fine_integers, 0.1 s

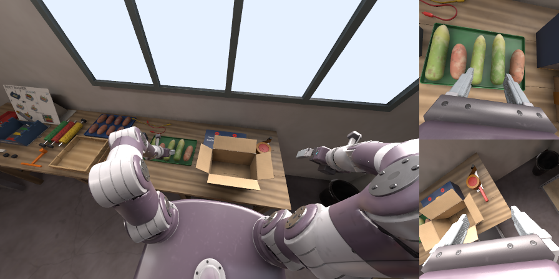R 331 -353 422, 45 -8 -89, -34 -94 -9, 94. L 469 351 127, 57 -5 -82, -8 -100 1, 67. Base. Head 8 53. Camera 15 11 906, 60 8 -80, 14 -99 0
33092,-35298,42182,-29948,5640,-7393,9400,46921,35094,12688,29617,-1077,9310,6701,0,0,0,1382,9191

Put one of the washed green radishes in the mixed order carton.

33127,-35257,42170,-29955,5649,-7398,9400,47643,37701,10763,29888,34,9644,6701,-7,-4,0,1379,9191
